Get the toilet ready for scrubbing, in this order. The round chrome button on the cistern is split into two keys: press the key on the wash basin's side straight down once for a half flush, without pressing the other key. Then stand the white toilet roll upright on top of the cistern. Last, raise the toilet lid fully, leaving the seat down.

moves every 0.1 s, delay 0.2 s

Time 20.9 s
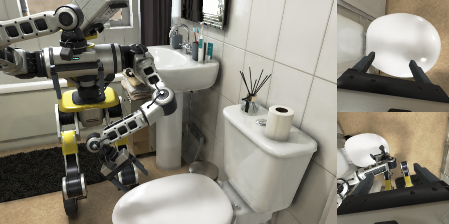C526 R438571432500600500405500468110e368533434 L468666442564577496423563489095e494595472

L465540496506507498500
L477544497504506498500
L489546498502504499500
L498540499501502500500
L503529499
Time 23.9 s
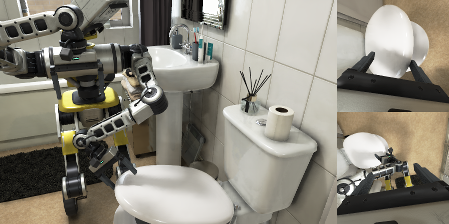C526 R438571432500600500405500468110e368533434 L465655443565575486424565495097e492584467

L533450509495497497500e520440506
L535452510496496497500e523445513
L537453511496496498500e530455521
L539456512496496498500e534464527
L540458513496496498500e535469532
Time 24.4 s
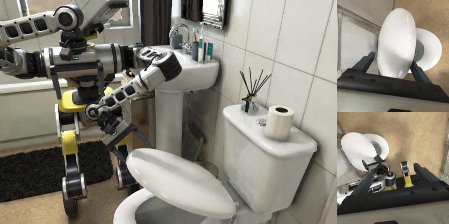C526 R438571432500600500405500468110e368533434 L480629448566573484425565486096e505554472

L541460513496496499500e534472537
L544462514496496500481
L547466513496496502500
R501501500 L550470512496496505481
L551475510496497508500
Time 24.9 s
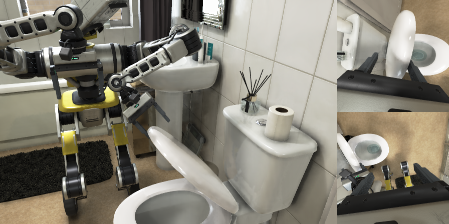C526 R438571432500600500405500468110e368533434 L499608456564574482424561477078e525541494

L549476511496499511500
L548477511495500513500
L549479511495499513482
L549482511495499513500
L549484511495500513500
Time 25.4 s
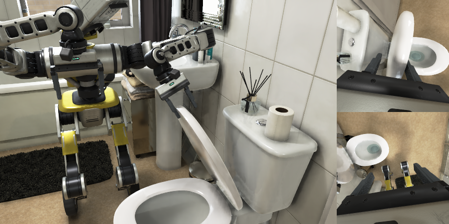C526 R438571432500600500405500468110e368533434 L525596461547585477413541471043e541549533

L550486511495500513500
L549489511495500513500
L547492511495500512500
L544494511496499511500
L540496510496499509500
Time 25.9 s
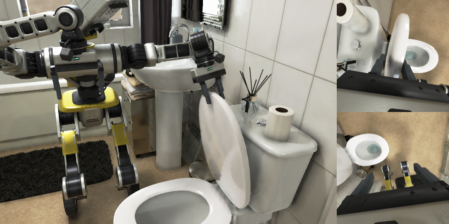C526 R438571432500600500405500468110e368533434 L550590468525592469406515469043e541563553

L534498509497500508500
L525499507498500506500
L517500505499500504500
L512500504499500502500
L510500503499500502500
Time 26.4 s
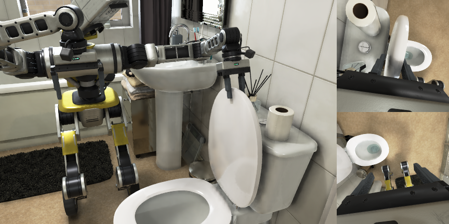C526 R438571432500600500405500468110e368533434 L566588472512593465405500469042e541565556

L506500502
hold
hold
L500492503500499500517
L496484506500499500540
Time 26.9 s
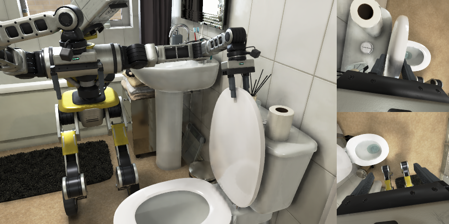C526 R438571432500600500405500468110e368533434 L569589473510593464405498469043e541565556

L489473508500500500540
L482467508500500500527
L473470503
L468478498
L473486497
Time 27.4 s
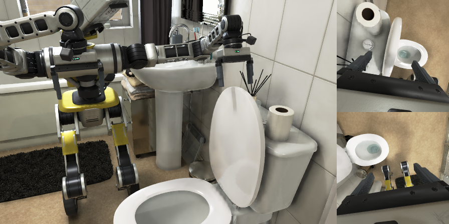C526 R438571432500600500405500468110e368533434 L561575476511592463405498468110e541564555

L482492498
L491497499
L497499499
hold
hold
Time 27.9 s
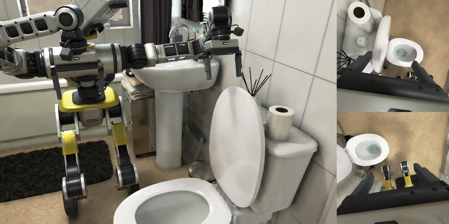C526 R438571432500600500405500468110e368533434 L553571475511593464405498468110e541562554

hold
hold
hold
hold
hold
